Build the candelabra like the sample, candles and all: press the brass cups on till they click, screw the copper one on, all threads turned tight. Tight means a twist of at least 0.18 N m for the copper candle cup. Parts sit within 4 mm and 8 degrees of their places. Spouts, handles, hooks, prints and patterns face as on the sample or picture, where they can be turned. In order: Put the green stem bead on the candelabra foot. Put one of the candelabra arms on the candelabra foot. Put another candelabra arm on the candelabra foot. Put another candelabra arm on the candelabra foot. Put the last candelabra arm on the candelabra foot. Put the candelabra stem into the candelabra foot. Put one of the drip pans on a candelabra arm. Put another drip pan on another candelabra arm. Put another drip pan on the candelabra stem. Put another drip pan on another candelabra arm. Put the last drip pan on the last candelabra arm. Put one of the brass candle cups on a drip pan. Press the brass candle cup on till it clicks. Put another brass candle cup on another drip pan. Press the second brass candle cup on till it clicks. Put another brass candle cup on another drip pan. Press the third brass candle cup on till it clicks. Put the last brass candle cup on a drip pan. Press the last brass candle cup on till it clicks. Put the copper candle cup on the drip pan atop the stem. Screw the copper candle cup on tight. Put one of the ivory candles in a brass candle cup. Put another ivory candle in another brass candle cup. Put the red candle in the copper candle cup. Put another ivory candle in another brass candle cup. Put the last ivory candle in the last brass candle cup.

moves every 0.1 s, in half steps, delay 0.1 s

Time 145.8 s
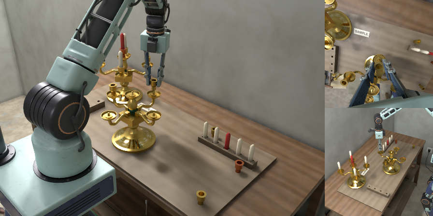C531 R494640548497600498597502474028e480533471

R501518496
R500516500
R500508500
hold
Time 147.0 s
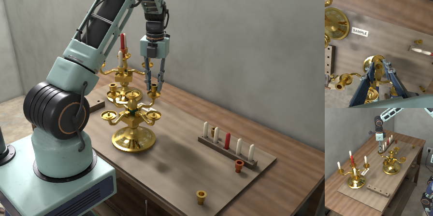C531 R494644547498600498597501475029e480534473

hold
R500498500
R500486500
R500474500
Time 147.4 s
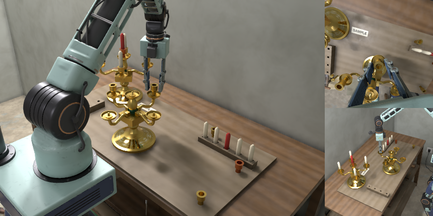C531 R494644547498600498597501475039e480534473

R500470500499500502500
R500472500
R502482501
R500494500
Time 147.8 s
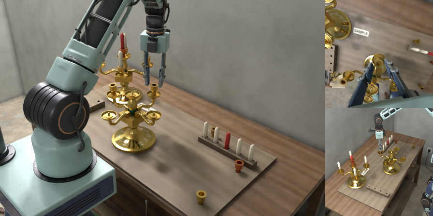C531 R494639547498600497597502475039e480532471

hold
R500500500500500500475
R500500500
hold
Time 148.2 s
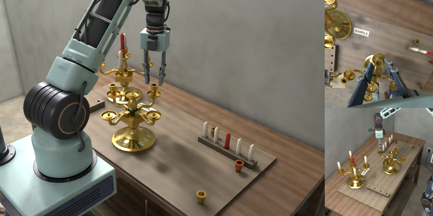C531 R494638547498600497597502475037e479532471

hold
hold
hold
R500502500
R500506500
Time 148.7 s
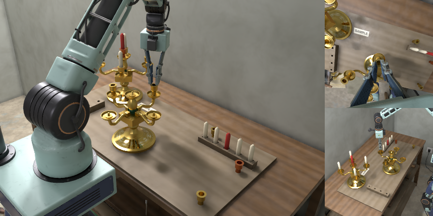C531 R494638547498600497597502475014e479532471

R500512500
R502516501
R502520501
R502526501
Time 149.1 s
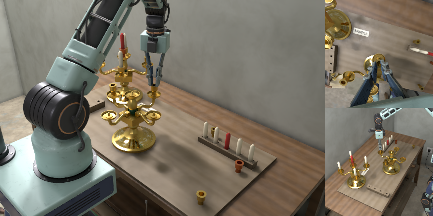C531 R494640547498600497597502475014e480533472

R500534500
R502540501
R503548500
R503556500
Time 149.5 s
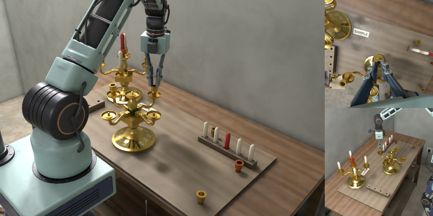C531 R495641548498600498597502475014e480534472

R501562498
R501562498
R501562498
hold
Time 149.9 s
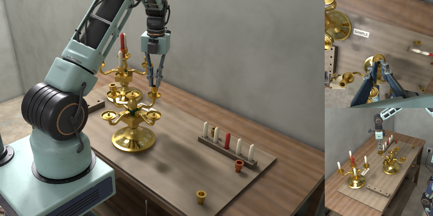C531 R495641548498600498597502475014e481534473

hold
R500546497
R498528496
R497506497
R497484497
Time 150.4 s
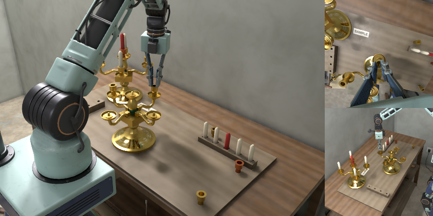C531 R495640548497600498597502475014e480534473

R500468497501502498500
R511456496501506498536
R536464491500510500500
R563484488500512500500
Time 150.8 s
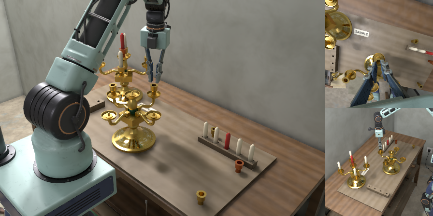C531 R495634547498600497596501473014e479531470

R586504481500516500500
R596516479501518498500
R603522477501518498500
R603524477501518498500e546530492
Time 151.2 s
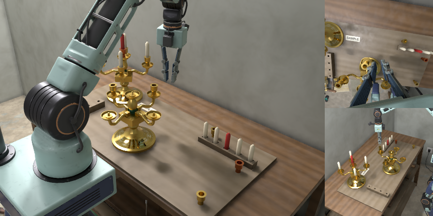C531 R512634543498600498593501462023e484533468

R600528477501518498500
R599534479501518498500
R594546482501518498500
R585560483501518498500
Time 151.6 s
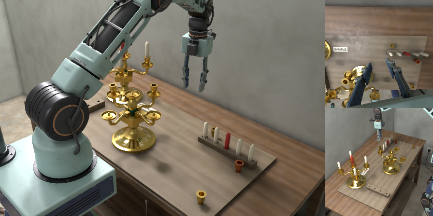C531 R534640538498600499587501450050e494540467

R574574484500518497500
R558584487503518497500
R543596489503518497500
R529598493501518498500
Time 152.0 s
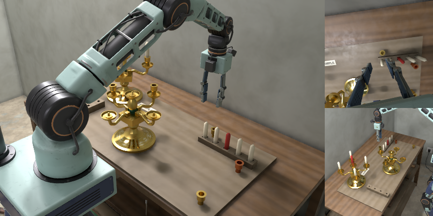C531 R549655534498600499579501439050e502552469

R514588499501516498500
R504568501501512498500
R500542500
R500524500501502498500
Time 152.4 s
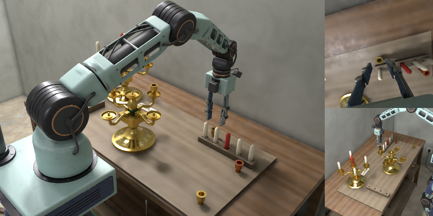C531 R554673533499600500571501430050e506563472

hold
hold
R500500500
hold
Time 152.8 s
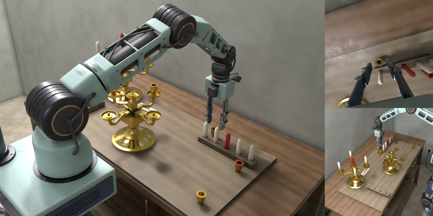C531 R554676533499600501571501429050e506564473

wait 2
R501512498
R501524498
R501534498
R500536500498500499500
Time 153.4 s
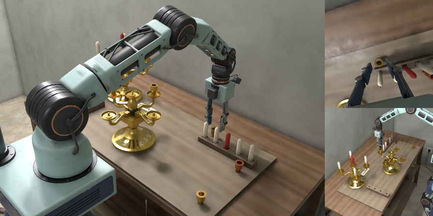C531 R554679533499600501571501429050e507566473

R500528500
R500518500
R501508498
hold
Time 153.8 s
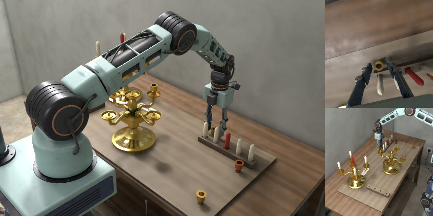C531 R554685533500600500571500429050e507570474

hold
R500500500500500500469
hold
hold
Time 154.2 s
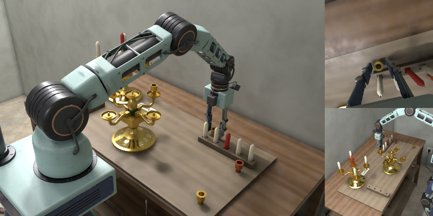C531 R554685533500600500571500429046e507570474

hold
hold
hold
hold
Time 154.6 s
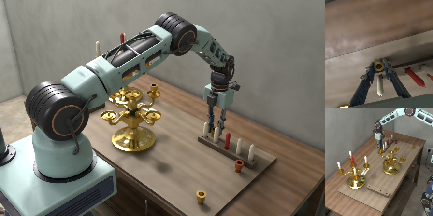C531 R554685533500600500571500429028e507570475

hold
R500490500
R500474500
R500446500
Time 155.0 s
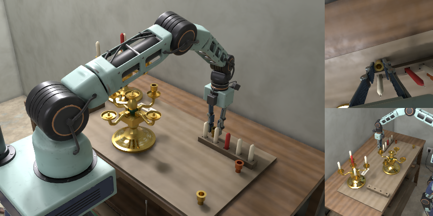C531 R554684533500600500571500429028e507569474

R500418500
R496402499
R487394497e485436474
R468402491500500500500
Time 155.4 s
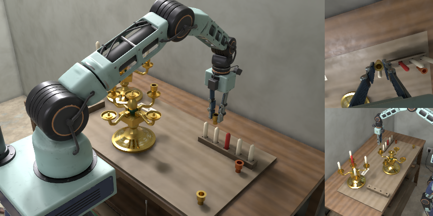C531 R553666533500600500571500429028e505559472

R445416485
R420436480
R406454475
R398466472
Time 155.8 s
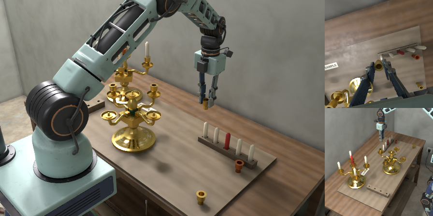C531 R540649529501600501571500429028e497542465

R398470472500500500500
R397472473
R397472473
R398472475
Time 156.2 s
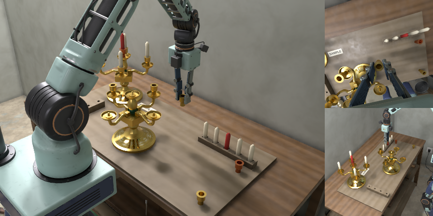C531 R518643524502600501571500429028e484526459

R397470473
R398470472
R398470472
R397472473502500501500
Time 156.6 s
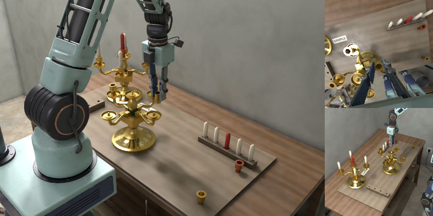C531 R495637518502600501571500429028e471516452

R398472472
R398472472
R398470475
R403482476
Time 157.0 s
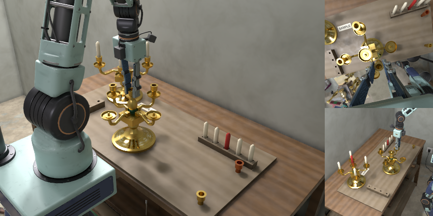C531 R473631512502600502571500429028e458510443

R413502476
R432526482500500500500
R459548489
R483550496
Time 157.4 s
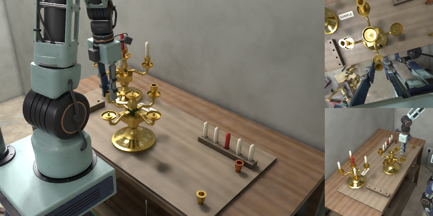C531 R456633508503600502571500429028e450507439

R496536499
R500516500
hold
R500500500
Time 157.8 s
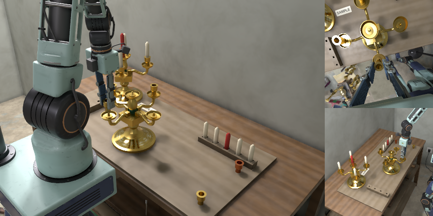C531 R455640508502600502571500429028e452509444

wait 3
R501506498497500497500
R503514500494500495500
R502518501
R500516500
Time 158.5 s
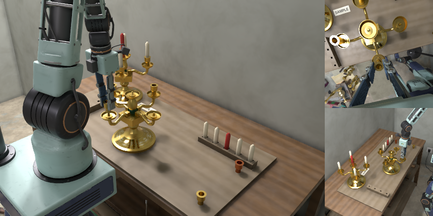C531 R455641508504600500571497429028e453510446

hold
hold
hold
R500506500
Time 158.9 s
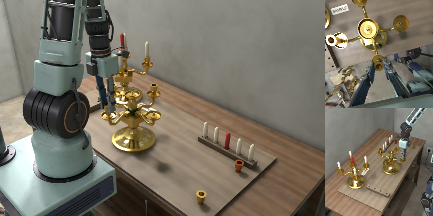C531 R455643508504600499571496429028e453510447

R500510500
hold
R500502500500500500511
hold
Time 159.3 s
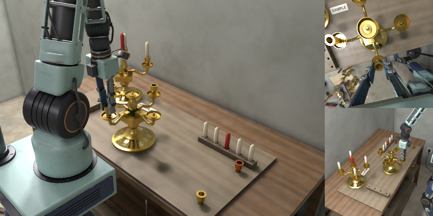C531 R455645508504600499571496429028e454511449

hold
hold
R500498500
R500488500
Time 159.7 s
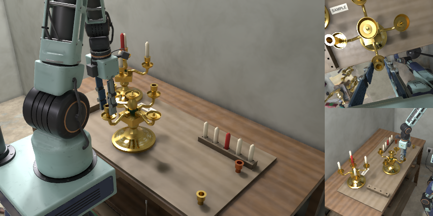C531 R455645508504600499571496429039e454511449

R502474501503500503500
R502468501505500504500
R501472498
R500484500
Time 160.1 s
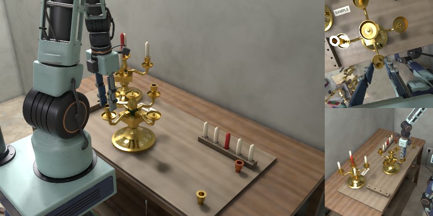C531 R455640508503600501571499429039e453509444

R500494503502500501500
hold
R500500500500500500475
hold
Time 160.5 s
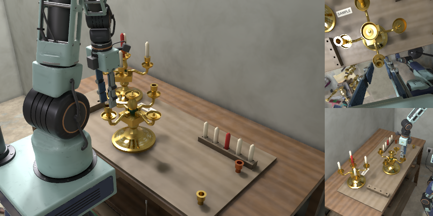C531 R455638508502600502571500429039e452508442

hold
hold
hold
hold
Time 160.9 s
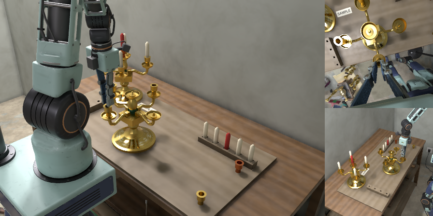C531 R455638508502600502571500429014e452508443

hold
R500506500
R500510500
R498516499
R500518497
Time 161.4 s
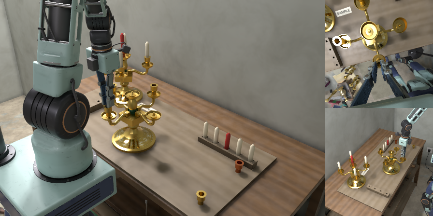C531 R455639508502600502571500429014e452509443

R500520497
R500528497
R500534497
R500538497
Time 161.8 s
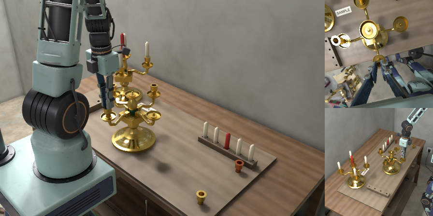C531 R455641508503600503571500429014e453509445

R500538497
hold
hold
R503520500
R502504501
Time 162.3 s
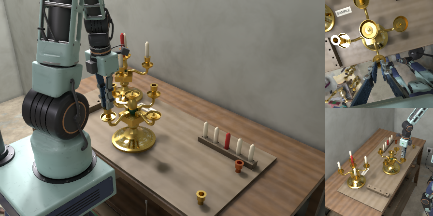C531 R455641508503600503571500429014e453509445

R503488500
R504474498499500502536
R511460493
R523460482
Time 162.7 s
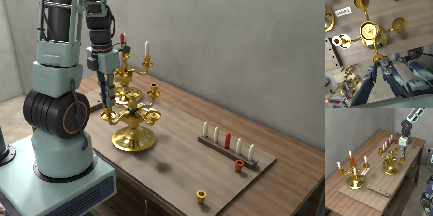C531 R455638508502600502571500429015e452509442

R544482466
R565506448
R577522440
R580528436
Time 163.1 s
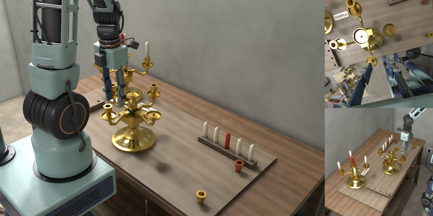C531 R464634501502600502571500429050e450506434

R580530436
R581528435497500500500
R581528435
R581530438
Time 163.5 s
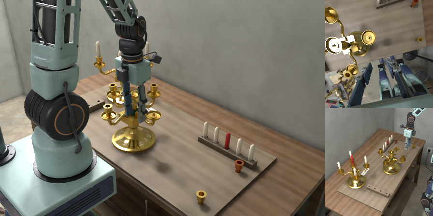C531 R481640486501600502571501429050e452506432

R580530436
R582530433
R581528435498500499500e551510496
R583528436
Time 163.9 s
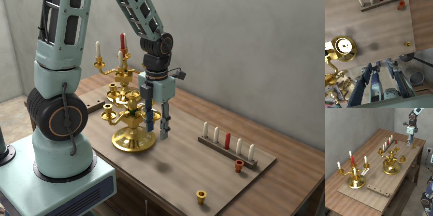C531 R499646472500600502571501429050e460508432

R581528438
R580530436498500499500
R578536438
R575546443
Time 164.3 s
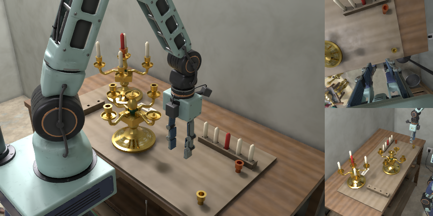C531 R516652458500600501571501429050e473511430

R561564452
R545580465498500499500
R527580478
R511566493500500500500
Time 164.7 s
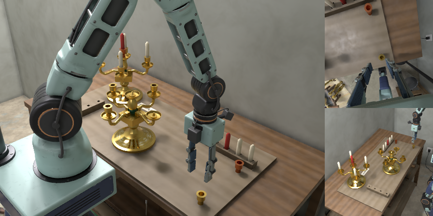C531 R529666447500600501571501429050e490520429

R501542498
R500524500
hold
R499502502
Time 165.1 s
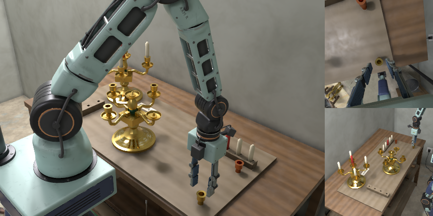C531 R531676446499600501571501429050e499526431

hold
hold
hold
R500512500498500499500
R501526498
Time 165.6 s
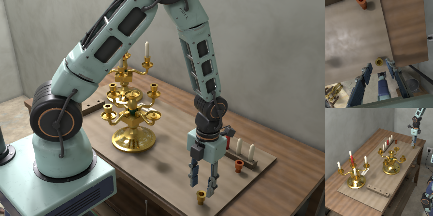C531 R531676446500600501571501429050e499526432

R501534498
R501536498
R500528500
R499518502
